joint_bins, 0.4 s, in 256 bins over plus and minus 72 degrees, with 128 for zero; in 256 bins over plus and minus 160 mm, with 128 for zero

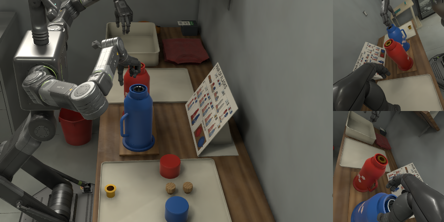R joints 115 50 -86 127 97 -63 30, 348 -70 345, 1 3 -100, 60 80 3, 65, tips 15 6 124, 24 86 126, 6 87 126, -10 40 66, -21 39 59. L joints 94 89 -61 101 125 -95 -41, 325 406 370, 0 0 -100, -43 90 0, 76, tips 15 -1 124, 24 -92 125, 7 -93 125, -10 -40 65, -21 -39 60. Torso joints 317. Base. Camera 341 -1527 1181, 10 82 -57, 99 -10 4

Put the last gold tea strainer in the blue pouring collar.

121 162 134 136 142 123 96 173 128 128 128 128 128 128 128 128 128 128 128 128 128 128 128 128 128 128 128 128 128 128 202 128 128 128 128 128 128 128 128 128 128 128 128 128 128 128 128 128 128 128
